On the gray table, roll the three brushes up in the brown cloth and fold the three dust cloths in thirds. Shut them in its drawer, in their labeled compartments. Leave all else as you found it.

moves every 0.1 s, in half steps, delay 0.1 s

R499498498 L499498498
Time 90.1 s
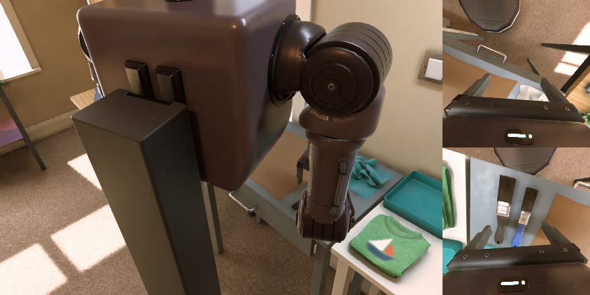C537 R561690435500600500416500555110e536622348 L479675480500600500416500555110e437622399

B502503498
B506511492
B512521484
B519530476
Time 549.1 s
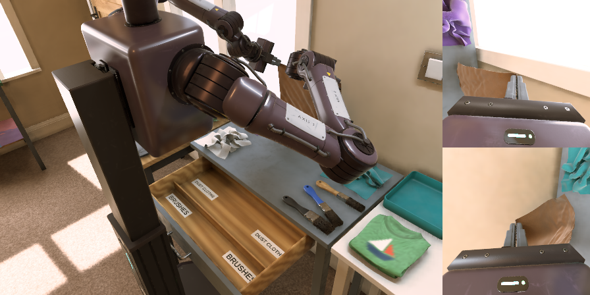C537 R584623488568553551458585468002e553608374 L545623540568553551542415532002e443545542

hold
hold
hold
hold
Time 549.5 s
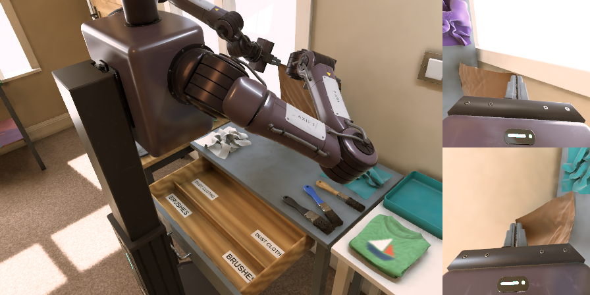C537 R584623488568553551458585468002e553608374 L545623540568553551542415532002e443545542

hold
hold
hold
hold
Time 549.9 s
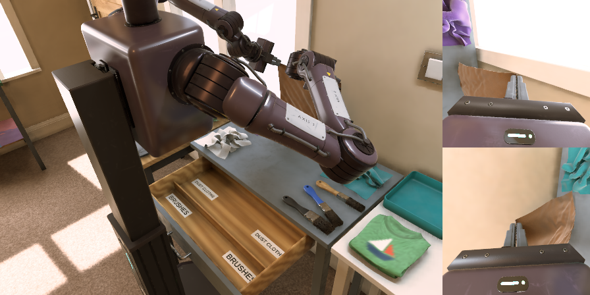C537 R584623488568553551458585468002e553608374 L545623540568553551542415532002e443545542

hold
R500506520499500502500 L499508522499502502500e484520511
R501516538 L498518539498502503500e472532517
R492524527498500503500 L492526527495500504500e486520509
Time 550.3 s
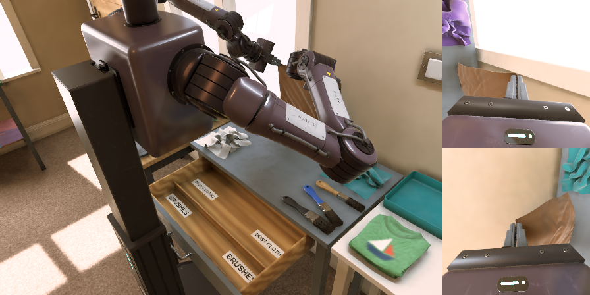C537 R585624491567554551457584467002e554608378 L546624543567554551543416532002e440549544

R484530498496500505500 L484530501496500505500
R482532481495500506500 L482530481496500505500
R481532475495500506500 L479532474496500505500e501526506
R475538471494500508500 L473538472494500508500e497534508
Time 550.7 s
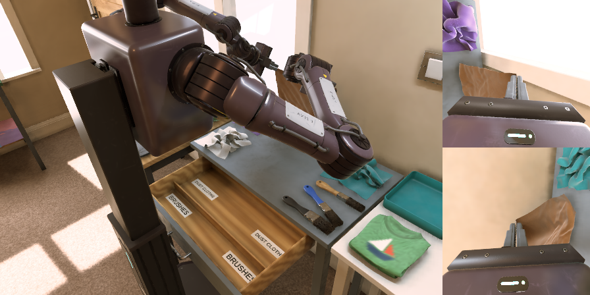C537 R582631492565558549454581465002e552611377 L543631543565558549546418535002e439552545

R469546469493500510500 L467544470492500511500e501530506
R464546468492500511500 L463546469492500511500e510520503
R465546466490500513500 L464546468492500511500e514516501
R465548463490500513500e476526489 L464546465492500514500
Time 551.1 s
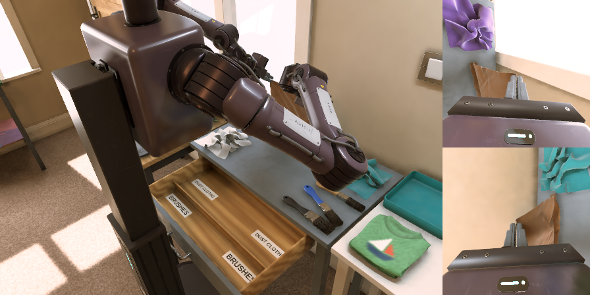C537 R576640486561564546449577461002e549614374 L537640538561564546551424539002e439556546

R465546463492500511500e479520489 L464544465492500514500
R465546463491500511500e476524489 L464546465491500511500
R466546466490500513500e472526491 L464546465491500511500
R466546466490500513500e472522491 L464546465490500513500
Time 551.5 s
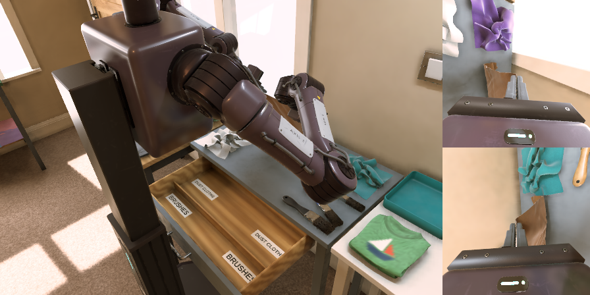C537 R569651478555572542442569456002e543620371 L529651530555573541558431543002e441560546

R464546465492500511500e473520489 L464546465490500513500
R466544466492500511500e470524493 L463544466490500513500
R466542466489500511500e464528500 L464542468490500513500
R464540468489500514500e462528504 L466540469490500513500
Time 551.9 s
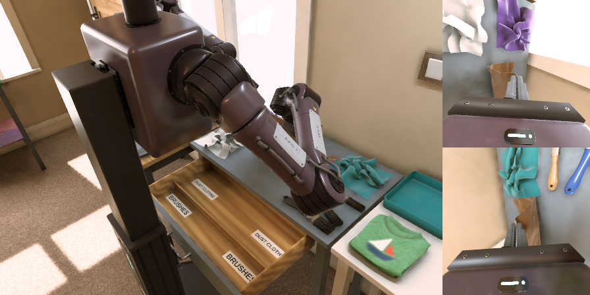C537 R561661471548580537436560452002e537625367 L522661523548580535564440548002e444563546

R466540469489500514500e465526503 L466540469492500514500
R467542467490500513500e463522499 L466540469492500514500
R467542467489502511500e464522500 L464540468489498514500
R466542466489502511500e468520503 L466540466489500514500
